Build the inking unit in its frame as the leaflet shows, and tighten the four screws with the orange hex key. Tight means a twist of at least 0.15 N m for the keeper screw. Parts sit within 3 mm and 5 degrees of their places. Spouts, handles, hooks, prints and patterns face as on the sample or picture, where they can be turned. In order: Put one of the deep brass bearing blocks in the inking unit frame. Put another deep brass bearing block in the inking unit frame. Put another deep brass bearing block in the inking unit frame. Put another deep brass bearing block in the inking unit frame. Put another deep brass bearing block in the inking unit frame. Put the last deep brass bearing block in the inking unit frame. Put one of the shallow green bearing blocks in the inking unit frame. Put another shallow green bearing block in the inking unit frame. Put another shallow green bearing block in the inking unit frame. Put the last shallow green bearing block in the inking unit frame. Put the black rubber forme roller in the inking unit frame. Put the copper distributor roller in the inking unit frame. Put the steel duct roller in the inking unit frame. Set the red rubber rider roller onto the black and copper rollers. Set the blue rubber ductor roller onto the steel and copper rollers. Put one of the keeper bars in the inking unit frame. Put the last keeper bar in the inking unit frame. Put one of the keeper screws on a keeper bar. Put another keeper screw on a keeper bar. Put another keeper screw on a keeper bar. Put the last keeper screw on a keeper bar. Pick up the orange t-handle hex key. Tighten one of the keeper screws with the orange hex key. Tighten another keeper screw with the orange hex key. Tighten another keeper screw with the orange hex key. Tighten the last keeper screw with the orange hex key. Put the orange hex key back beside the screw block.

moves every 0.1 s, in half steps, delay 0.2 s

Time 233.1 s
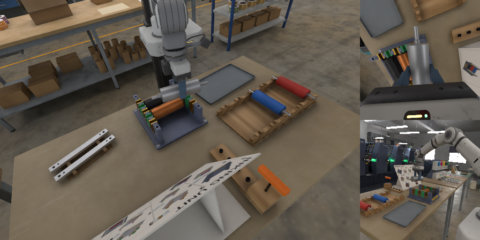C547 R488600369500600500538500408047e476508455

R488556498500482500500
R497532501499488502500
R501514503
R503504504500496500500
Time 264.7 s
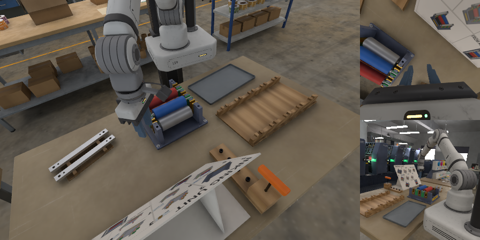C547 R464600334500600500468500405036e473501418

R453500503500536500500
R454498501500536500500
R454498501499538502500
R454500501499536502500
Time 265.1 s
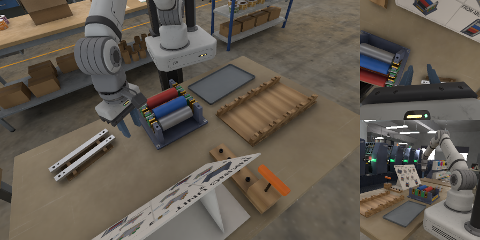C547 R454600334501600500443500418036e468502418

R453500503500536500500
R453500503500536500500
R453500503502536501500
R456500502502536501500
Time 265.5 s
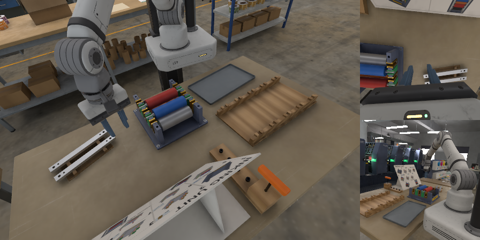C547 R444600334500600500422500437036e463503418

R454500501500536500500
R453500503500536500500
R453498503500536500500
R454500501499536502500
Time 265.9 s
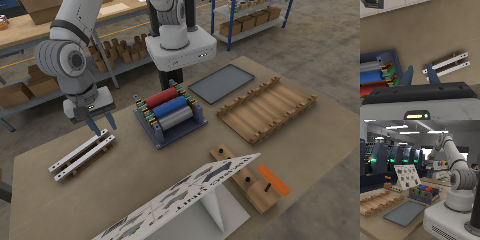C547 R434600335500600500408500461036e458505417

R453504503499536502500
R453506503500536500500
R456508502500538500500
R457512500500538500500
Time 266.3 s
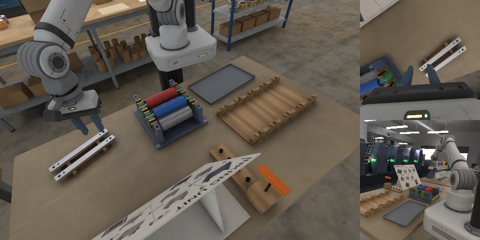C547 R423601335500600500401500487036e453508417

R459518501500536500500
R461524502500536500500
R465530502499536502500
R470534500499536502500
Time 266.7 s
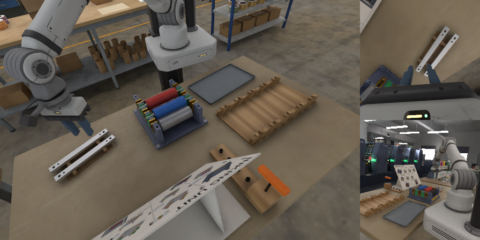C547 R414605336501600500401500516036e448512416

R477538501500536500500
R481542502500536500500
R486544502500536500500
R490544502500536500500
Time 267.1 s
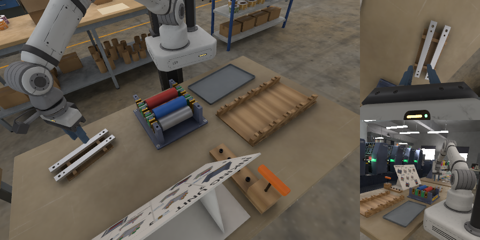C547 R409613336500600500409500542036e445517414

R494538499500532500500
R498532499499526502500
R500522500499516502500
R499512502500510500500
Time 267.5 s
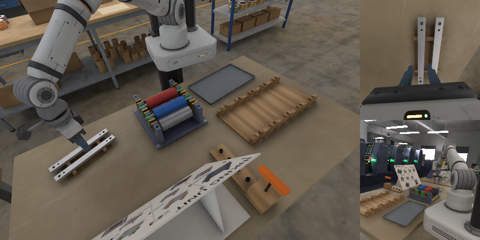C547 R407622336500600500422500563036e443521412

R499504502
R500502500500502500500
hold
hold
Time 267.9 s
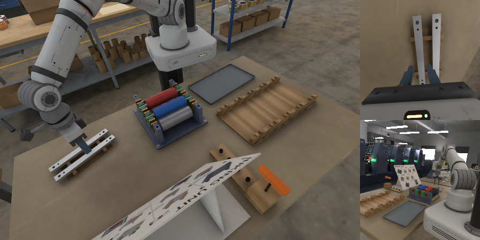C547 R407624336500600500425500567036e443522411

hold
R496514500
R489528499
R488538496
R490538493
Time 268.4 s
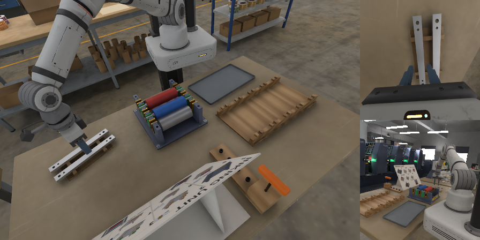C547 R407626336500600500425500566036e442525410

R493532492
R494524495
R497512496
hold
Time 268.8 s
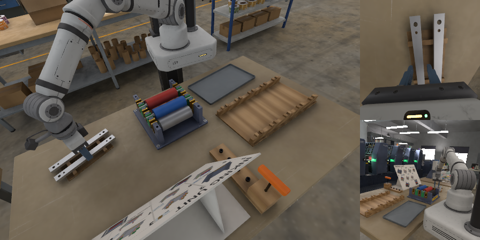C547 R405633335500600500425500566036e440531408

hold
R500498500500500500464
hold
hold
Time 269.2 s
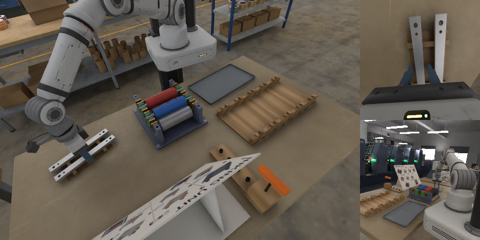C547 R404634334500600500425500566036e440531408

hold
hold
hold
R500496500
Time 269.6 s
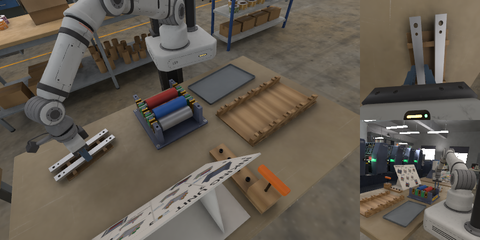C547 R404634334500600500425500566021e440531408

R500478500500498500500
R502456501500494500500
R504434505500480500500
R511422510500468500500
R523420516500464500500
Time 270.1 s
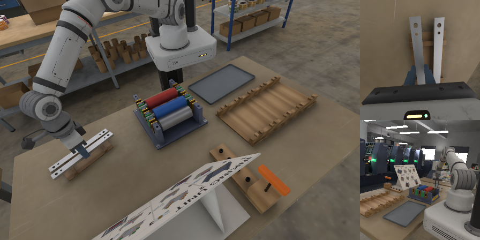C547 R405626335500600500421500561021e441526410

R535428525501462498500
R549442532501462498500
R558458539500464500500
R565472545500464500500
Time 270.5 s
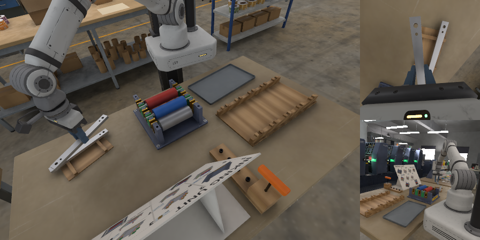C547 R412611339500600500407500536021e447512416

R568484547500462500500
R568494547501462498500
R570498547501462498500
R570500547500464500500
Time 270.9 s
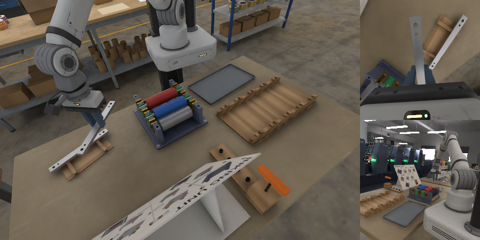C547 R427607349500600500400500508021e455499424

R572500548500464500500
R569498549501462498500
R569498549503462499500
R570500547502464501500
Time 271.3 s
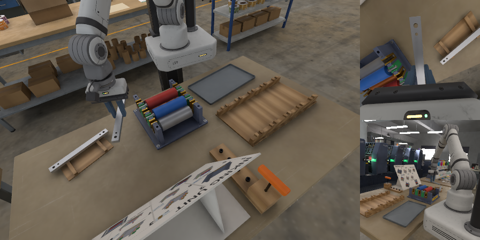C547 R442607360500600499402500480021e463491431

R569502545500464500500
R558504539501468498500
R546506533501474498500
R530508520500484500500
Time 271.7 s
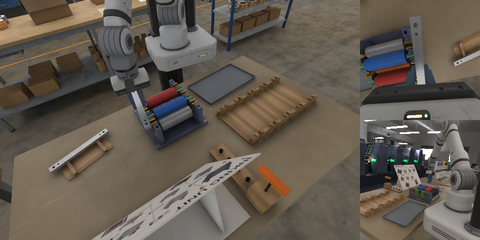C547 R457608369500600500411500455021e470485437

R517506511500492500500
R506504505500496500500
R502502501
R500500500500498500500
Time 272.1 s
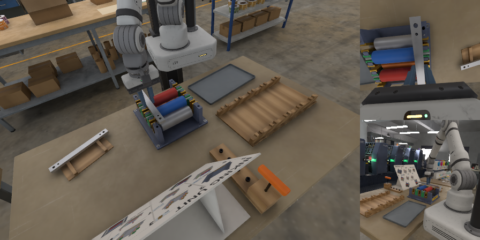C547 R461609373500600500415500447021e472484438

R500500500
hold
hold
hold
R496500498
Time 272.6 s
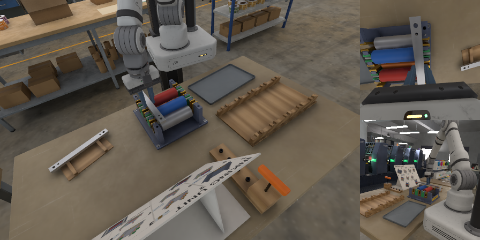C547 R461609373500600500416500446021e472484438

R493502496
R491502495
R491502495
R490502497
R490504497
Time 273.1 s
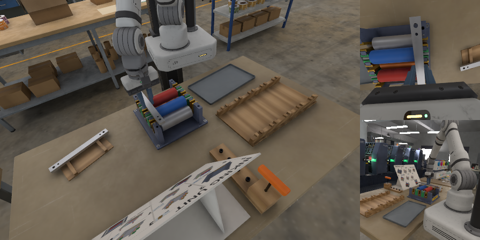C547 R460610372500600500416500446021e471485437

R491504495
R491504495
R492504498
R494506499
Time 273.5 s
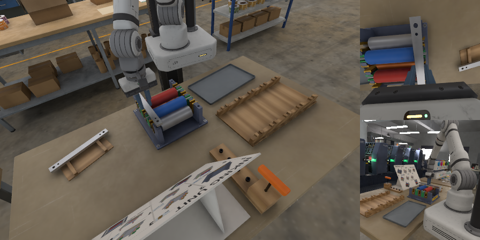C547 R458611371500600500416500446021e470486435

R498508499
R501508498
R500508500
R500510500
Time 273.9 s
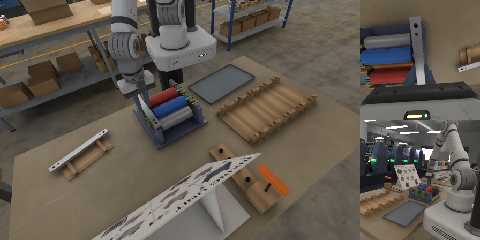C547 R457613370500600500416500446021e470487434

R500510500
R500508500
hold
hold
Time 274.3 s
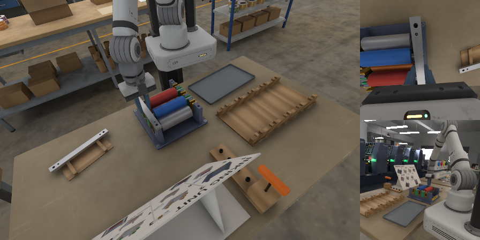C547 R457615370500600500416500446021e470488433

R500500500
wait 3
R500500500500500500510
R500500500500500500508
hold
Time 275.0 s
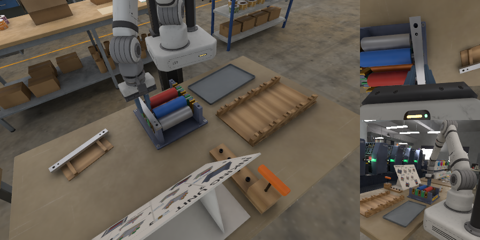C547 R457615370500600500416500446022e470488433

hold
R498494499500502500505
R498476499500504500500
R487464495500510500500
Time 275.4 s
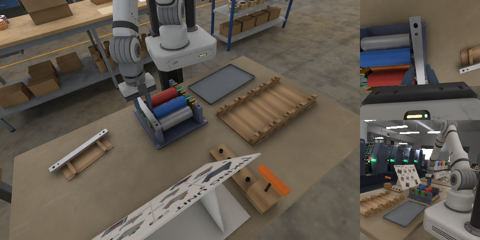C547 R457614370500600500415500447031e470488433

R463466485500524500500
R440476476500534500500
R429486472500538500500
R429492472500538500500
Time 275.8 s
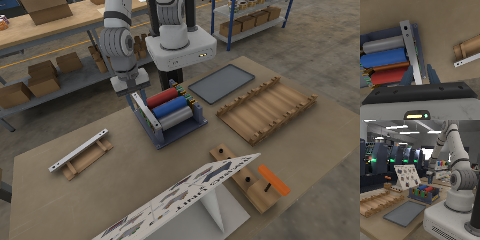C547 R450608367500600500408500461036e467487435

R430496470500538500500
R430498470500538500500
R430500470500538500500
R427500471499536502500
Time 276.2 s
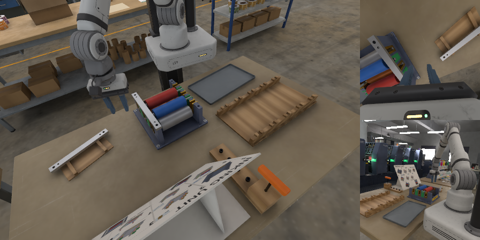C547 R434607361501600500401501489036e459492431

R427500471499536502500
R430500470500538500500
R430502470500538500500
R430510470499538502500
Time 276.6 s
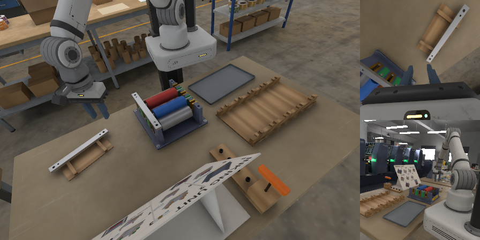C547 R418607355501600500402501518036e451498426

R432518471499536502500
R437530474500536500500
R447544477500538500500
R459554483499536502500
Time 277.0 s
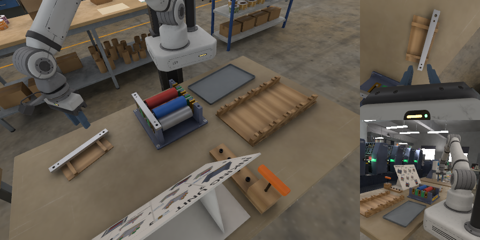C547 R403611348501600500410500545036e443509421

R476552490499530502500
R488542496500522500500
R496528498500514500500
R498514499
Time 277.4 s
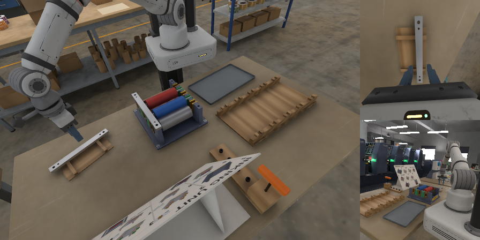C547 R397622346501600500423500564036e438518417

R500506500499502502500
hold
R502500501
hold
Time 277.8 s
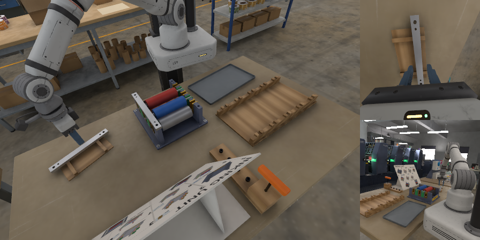C547 R397624346500600500425500566036e438519416

R500500500
hold
R498506499
R497520494
R495532488500502500500
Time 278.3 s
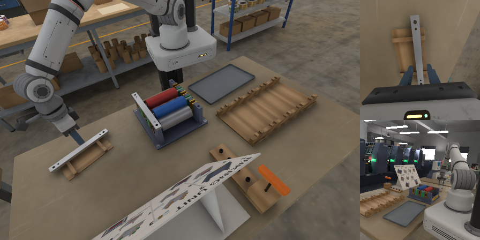C547 R397624346500600500425500566036e437519416

R494536486
R494536490
R495528493
R496520495
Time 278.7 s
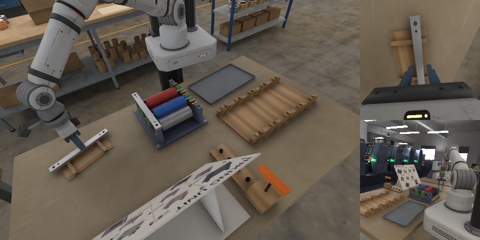C547 R396631343500600500426500567036e436526413

hold
hold
R500498500500500500464
R500500500
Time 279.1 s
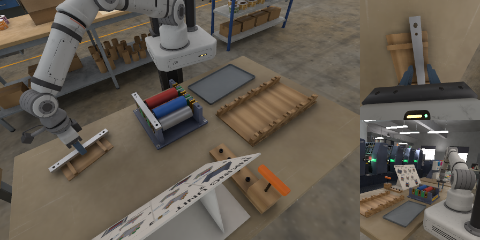C547 R395634343500600500426500567036e435528412

hold
hold
hold
hold
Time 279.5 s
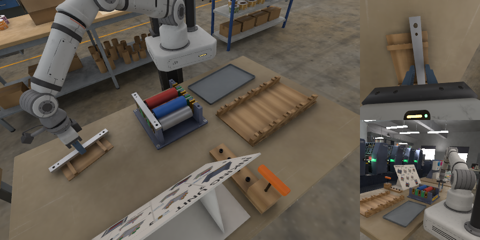C547 R395634343500600500426500567022e435528412

R500498500
R500480500500498500500
R500456500500494500500
R509428505498484499500
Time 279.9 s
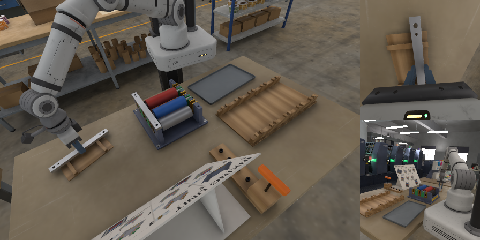C547 R395633342500600500425500567021e435527413

R519406512500474500500
R539404520500468500500
R560418531501466498500
R578444540501466498500
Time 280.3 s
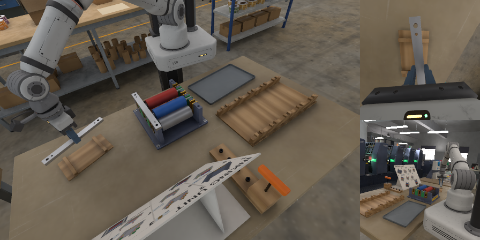C547 R399615345500600500415500553021e440514418

R591468547500466500500
R596488550500466500500
R598496551501466498500
R598498551501468498500
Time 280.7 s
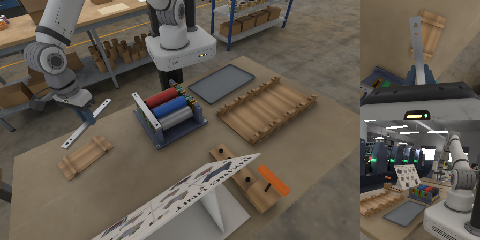C547 R418607354500600499404500529021e451498427

R598498551500468500500
R598498551502466501500
R598498551503466499500
R598500551501466498500
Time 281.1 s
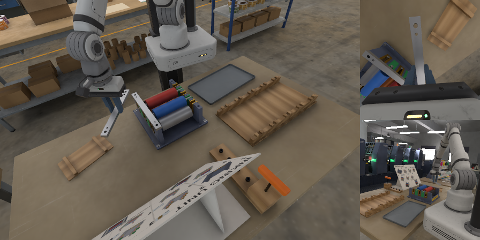C547 R440607365499600500400500504021e463488434

R598500551501466498500
R596498550500466500500
R596498550500468500500
R598500551501468498500
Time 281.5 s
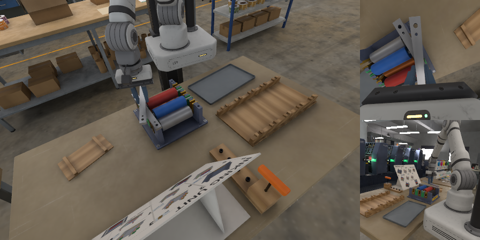C547 R461607376500600500403499478021e473482441

R596500550501466498500
R583504543501470498500
R569506536501476498500
R548508525501484498500
